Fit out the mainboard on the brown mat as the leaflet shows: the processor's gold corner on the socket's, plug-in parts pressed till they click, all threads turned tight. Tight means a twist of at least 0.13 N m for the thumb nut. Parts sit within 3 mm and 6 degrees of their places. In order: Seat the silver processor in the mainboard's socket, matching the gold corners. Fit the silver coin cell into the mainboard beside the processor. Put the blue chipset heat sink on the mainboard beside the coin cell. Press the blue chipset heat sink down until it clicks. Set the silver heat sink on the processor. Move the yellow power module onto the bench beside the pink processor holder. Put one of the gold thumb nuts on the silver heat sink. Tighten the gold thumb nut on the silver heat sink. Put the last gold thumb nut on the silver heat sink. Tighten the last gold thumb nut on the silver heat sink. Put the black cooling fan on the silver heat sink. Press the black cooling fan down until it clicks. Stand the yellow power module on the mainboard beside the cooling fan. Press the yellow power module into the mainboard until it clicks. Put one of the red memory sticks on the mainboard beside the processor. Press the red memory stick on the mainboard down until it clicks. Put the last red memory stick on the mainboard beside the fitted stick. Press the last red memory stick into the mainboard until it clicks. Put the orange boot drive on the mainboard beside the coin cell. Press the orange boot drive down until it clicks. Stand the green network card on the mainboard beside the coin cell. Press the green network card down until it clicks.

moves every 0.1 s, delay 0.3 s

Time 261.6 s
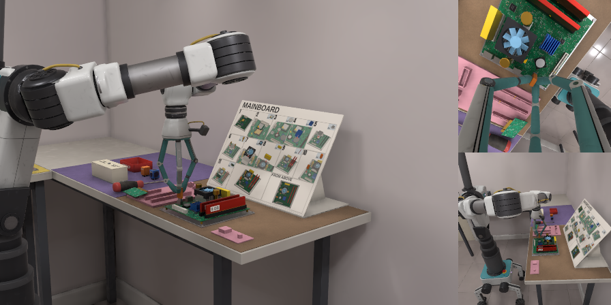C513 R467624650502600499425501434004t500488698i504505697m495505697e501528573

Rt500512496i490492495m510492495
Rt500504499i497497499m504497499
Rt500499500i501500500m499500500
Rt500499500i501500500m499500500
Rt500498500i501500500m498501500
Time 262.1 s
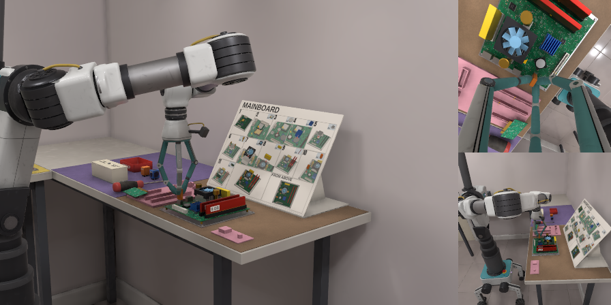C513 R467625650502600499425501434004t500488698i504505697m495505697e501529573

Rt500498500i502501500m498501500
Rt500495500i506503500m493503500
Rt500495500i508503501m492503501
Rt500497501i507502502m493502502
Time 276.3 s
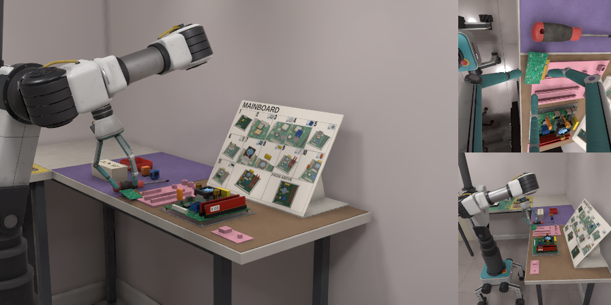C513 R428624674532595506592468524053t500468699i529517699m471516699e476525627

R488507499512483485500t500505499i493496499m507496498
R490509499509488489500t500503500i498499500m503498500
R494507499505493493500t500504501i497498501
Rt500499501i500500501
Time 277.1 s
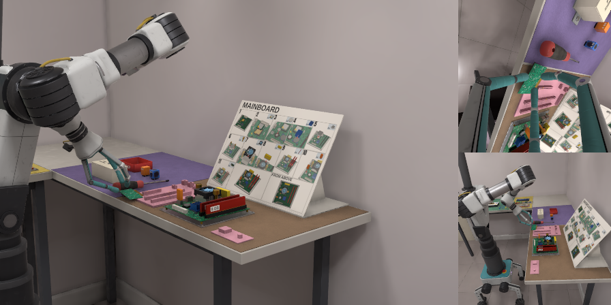C513 R423627676547579539569439540027t500480700i518510699m483509699e460518638

R499500500t500499500
R501504501
R502508502
R504512503499500501500
R504513504
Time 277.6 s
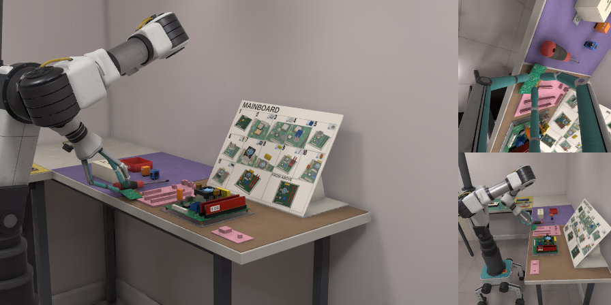C513 R423627675547579539569439540025t500481699i516509699m484509700e460518638

R505511505
R506508505
R507504506
R507501506
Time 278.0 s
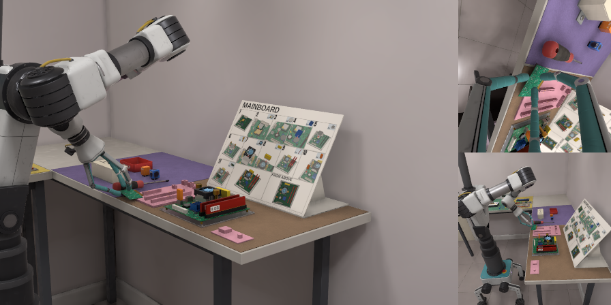C513 R424630676547580539569440540025t500481699i517509699m484509700e461520638

R505500504
hold
hold
hold
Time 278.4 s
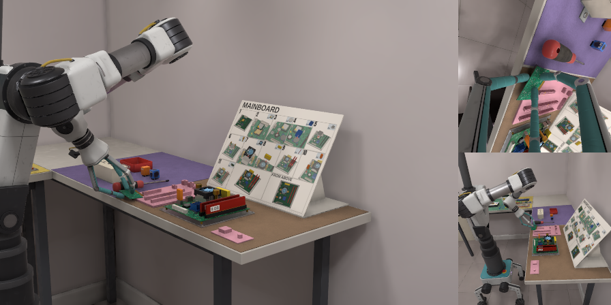C513 R426633678546580538569440541024t500482699i517509699m484509700e463521638

Rt500499501
hold
Rt500498501
hold
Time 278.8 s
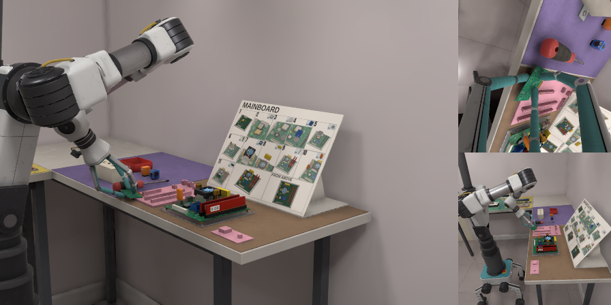C513 R427633678546580538569440541024t500482699i517509699m484509700e463521637

Rt500502500i498499500m503498500
R500499501t500505500i496498500m505497500
R500498501500500500500t500505500i496498500
R499497501t500500499i496498500m505497500
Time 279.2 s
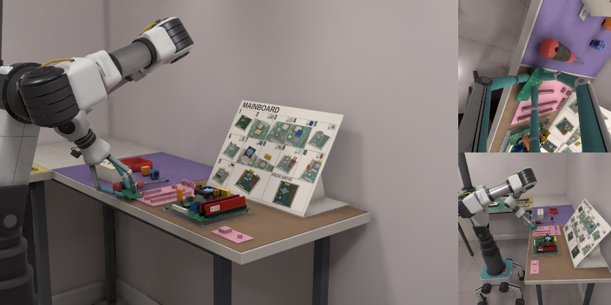C513 R427633678546580538569440541024t500482700i517509699m484509700e463521637

R499495501i496498500m505496499
R499494501i496498500m505496499
R499492500t500499500i496498500m505496499
R498491500i496498500m504497500
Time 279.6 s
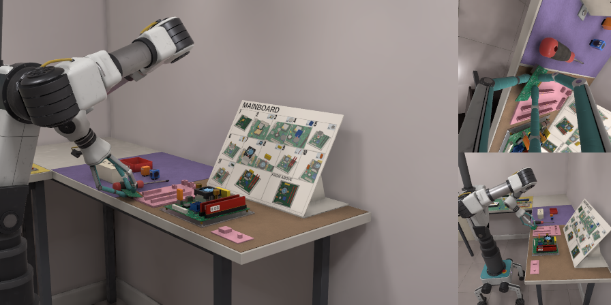C513 R427632678546580538569441541016t500485700i512507699m488508700e463521637

R498490500i496498500m504498500
R499490500i496498500m504498500
R499490500t500499500i496497500
R499489500t500505499i493496497m507496497
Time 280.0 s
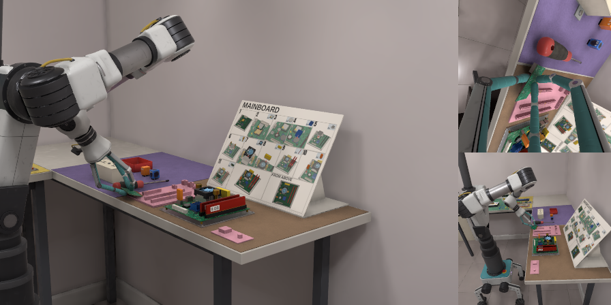C513 R427630679546580539569441541009t500483699i507504699m494503699e464520636

R499489500t500501500i497499499m502499499
R499487500t500504501i497499500m502500500
R499487499t500503501i497500500
R498490499t500505500
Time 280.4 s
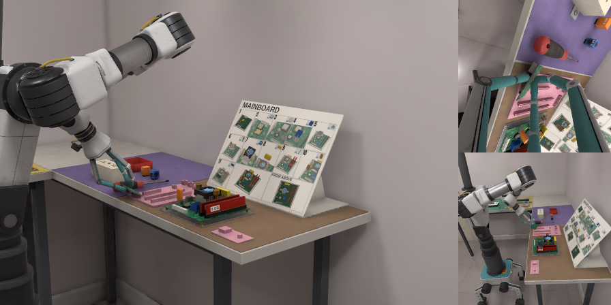C513 R427627679546580538570441541005t500483699i505502700m496501700e464518635

R498494500t500506500
Rt500505500
Rt500505500
Rt500506499
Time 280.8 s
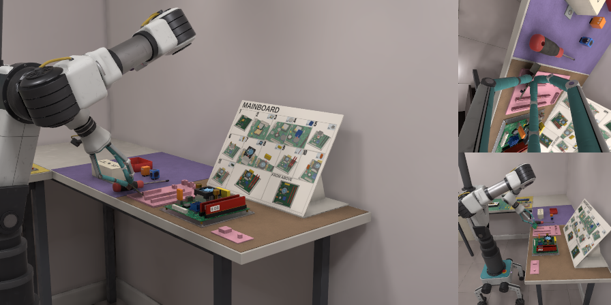C513 R427624679546580538570441541002t500488700i505502700m495501700e465515633

Rt500505498i492496497m508497497
Rt500505498
Rm508496497
R497501499501502499500
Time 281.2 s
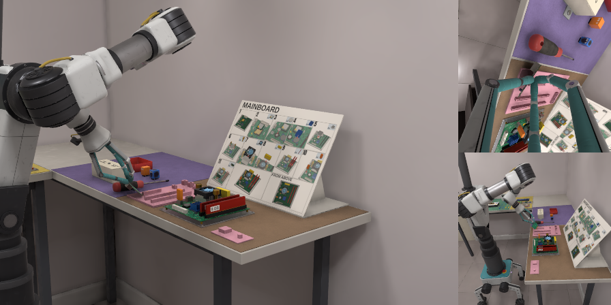C513 R427623679546580538569441541000t500493700i505503701m495502701e465515633

R494503499501503498500
R492506498502504497500
R492507498502505497500
R492508498502505496500m508496497
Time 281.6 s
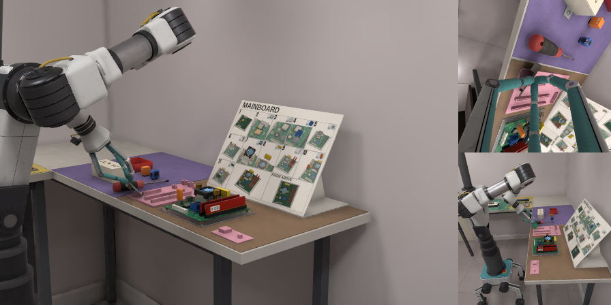C513 R427623679546580538570440540000t500493700i505503700m495502700e465515633

R492509498502505496500
R492510498502505496500
R493510498502505497500m507496497
R494510499502505497500
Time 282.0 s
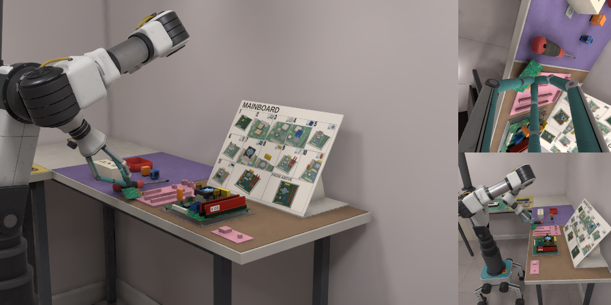C513 R425625678551578538570438535000t500493700i505503700m495502700e460517638

R494510499502505497500
R495509499501505496500
R496508499501505496500
R496506499502505496500i493496497
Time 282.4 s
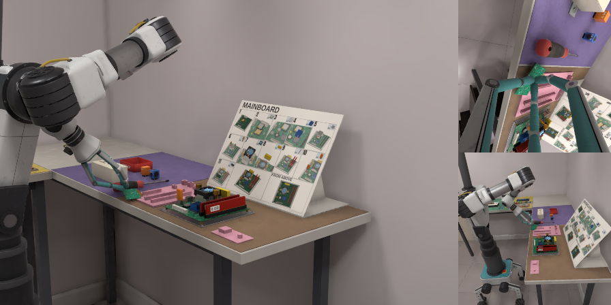C513 R424629677555575536569434530000t500493700i505502700m495502700e454521643

R495504499502505497500
Rt500501499i498498498m502499498
Rt500495500i506503499m495503499
R498500500500501499500t500491500i511506499m489506499
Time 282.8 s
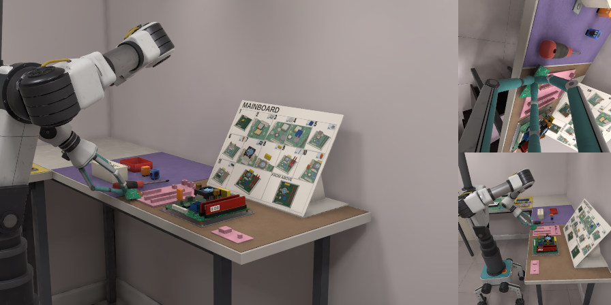C513 R423631677560572534568431525000t500493700i505502700m495502700e450525647

Rt500491500m490506500
hold
R499499500
hold
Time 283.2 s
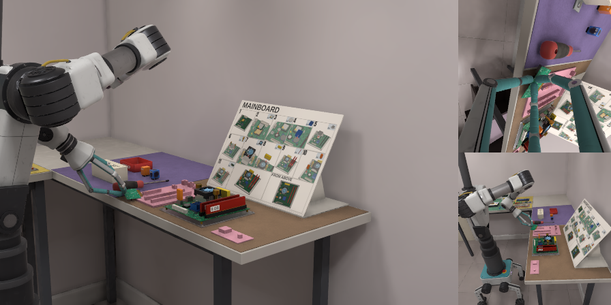C513 R423632677562571533568430523009t500488699i510505699m491504699e447526648

hold
Ri499500500m501500500
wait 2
R501500503500502500500
R503501505500504501500
R505501506500504501500
R506501506500504501500
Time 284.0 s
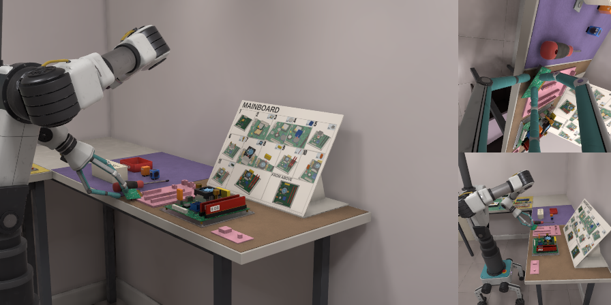C513 R422632677563570533567429523021t500483699i515508699m485508699e447526649

R506500505
R506500503
R506499503
R506499502
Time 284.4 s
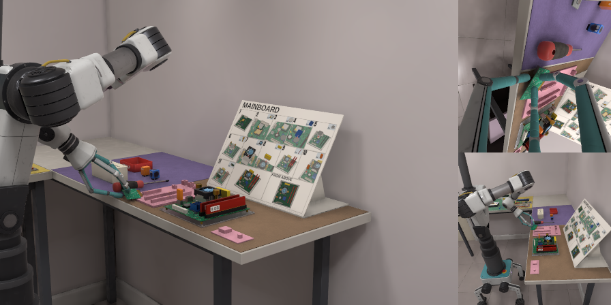C513 R424632678563571531569430520021t500483699i515508699m485508699e448527648

R504499502
hold
hold
hold
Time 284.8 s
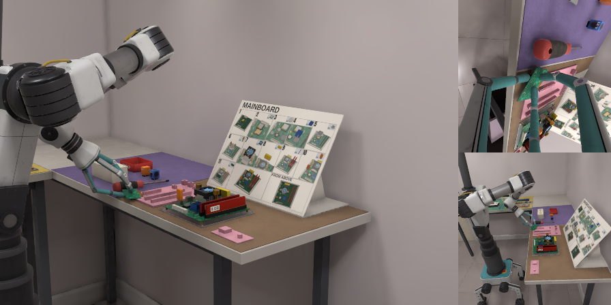C513 R426633679564571530569430519021t500483699i515508699m485508699e450526647

hold
R500499500t500499500i498499500m502499500
Ri496498500m504498500
R500498500m504498500
R500497501i496498500m504498500
R500496501i496498500m504498500
R500495501i496498500m504498500
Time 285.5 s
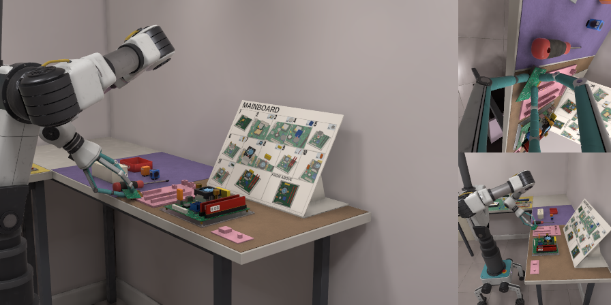C513 R427632680563571530569430519019t500482699i513507699m487507699e450526647

R501494500t500501500i496498500m504498500
R501493500t500501500i496498500m504498500
R501492500i496498500m504498500
R501492500t500501500i496498500m504498500
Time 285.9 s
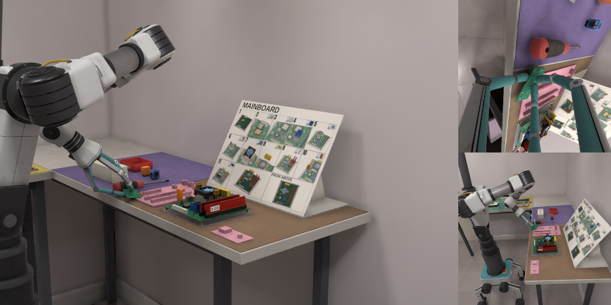C513 R427632680563571530569430519013t500481700i508505699m492505699e451526647

R501491500t500506498i495497497m505497497
R501490500t500511497i491495496m510495496
R499490500500499500500t500510497i489495495m511495495
R499489500t500499502i499501501m502501501
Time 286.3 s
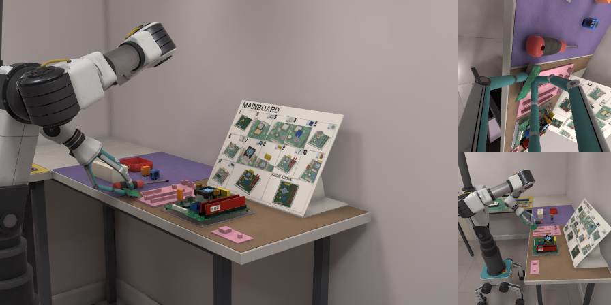C513 R427630680563571530569430519009t500479700i505503700m495503700e451524646

R499488500t500499501i496500499m504500499
R499487500t500505498i488495495m512495495
R499489500t500515494i478490490m522489489
Rt500514495i478490490m522489489
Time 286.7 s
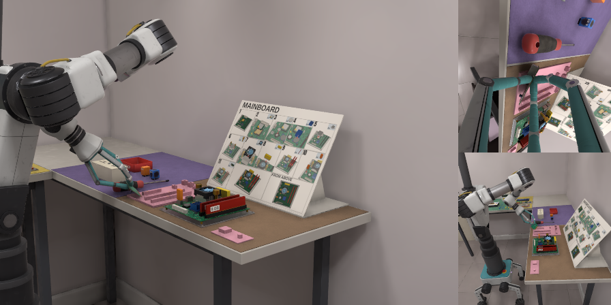C513 R428627680563571530569430520002t500487698i505500699m496500699e452522645

hold
hold
hold
Rt500506498i489495495m511495495
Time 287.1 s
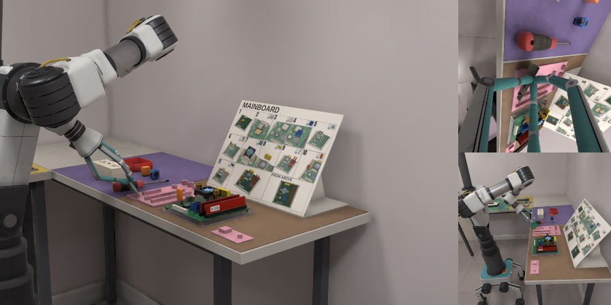C513 R428624680563571531569430520000t500490697i504500699m496499699e453520644

Rt500499500i500500501m500500501
Ri501500500m499500500
Rt500499500i501501500m499501500
Rt500499500i501501499m499501499
Rt500498500i502501500m498501500
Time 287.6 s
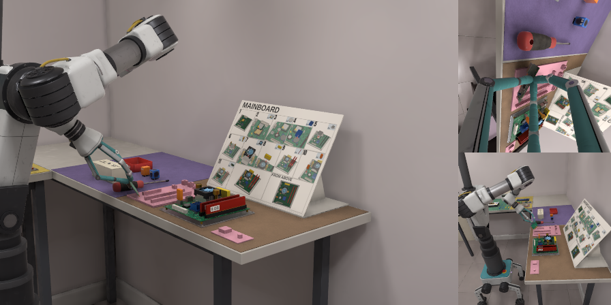C513 R428623680563571530569430520000t500489697i504500699m496500699e453520643

Rt500498500i502501500m499501500
hold
R499500500499500500500
R500500500498501502500i501501500m498501500
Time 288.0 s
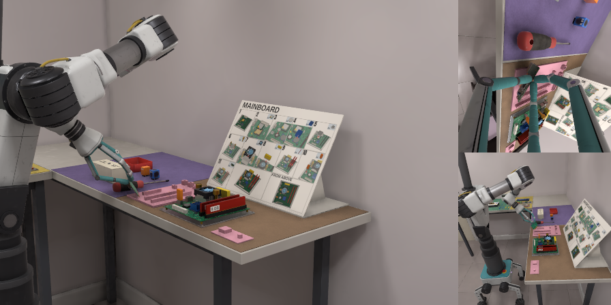C513 R428623680563571530569430520005t500487698i506501699m494501699e453520643

R501500501497502504500
R502500501495502506500
R503501502494503508500
R503501501493503510500
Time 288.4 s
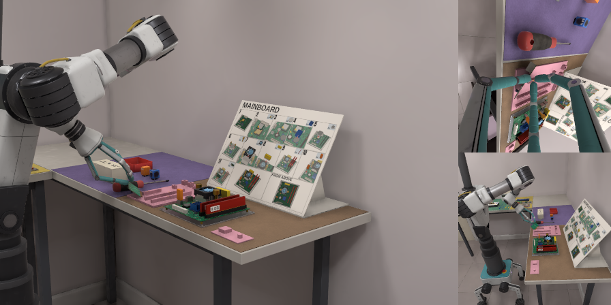C513 R428624680563572530569431520008t500485698i508502699m493502700e453520643

R504502502493503511500
R505502502493503511500
R505502501493503509500
R506502501494503508500
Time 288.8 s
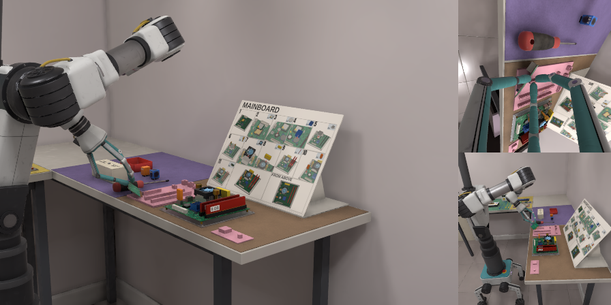C513 R428624680558578524575438522009t500486697i509503699m491503700e458520640

hold
R504502500497501503500
hold
Rt500503500
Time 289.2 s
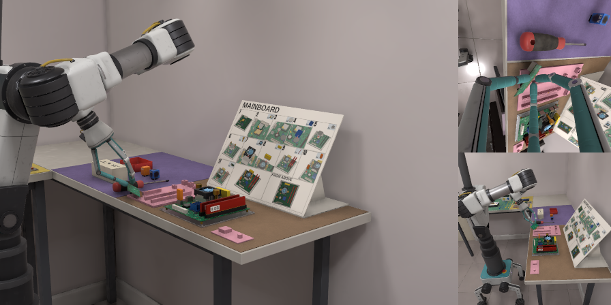C513 R429625680549586516582448524010t500484698i509503699m491503700e465522636

Rt500504500
hold
Rt500505499
R503501499500500498500t500506499
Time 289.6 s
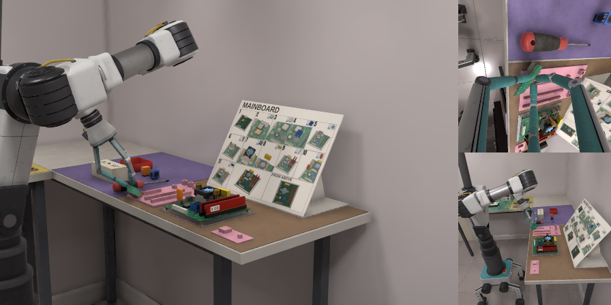C513 R429625680546588513584452524011t500483698i509503699m491503700e467523635

R503501498501499497500
R502501497502497495500t500506499
R502501495502496494500
R502501494502495492500
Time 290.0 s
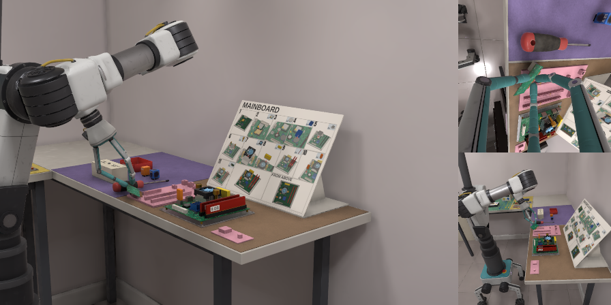C513 R429625680546588513584452524011t500483698i509503699m491503700e467523635

R501501493503494491500
R501501493503493490500
R501501493504492490500
R501502493504492490500
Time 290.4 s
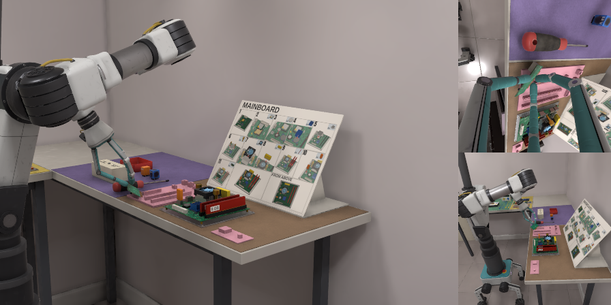C513 R428625680549585517581448526009t500486697i509503699m491503700e465522636

R501502492504492490500
R501502492503493491500t500499501
R500502493503493491500t500497501
R500502494503494492500e484496509
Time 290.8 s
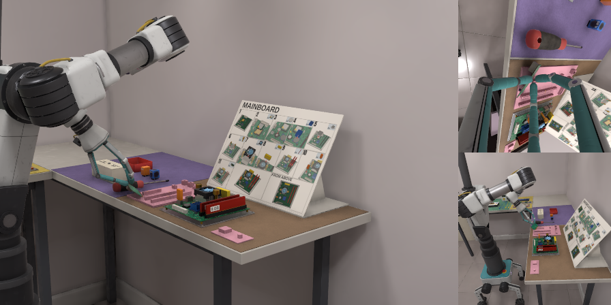C513 R428625678555580524574440530007t500489697i509503699m491503700e460520639

R500503495502495493500t500496502e483496509
R501503496502497495500e488500507
R501502497501498496500t500497502
R502502498t500497501
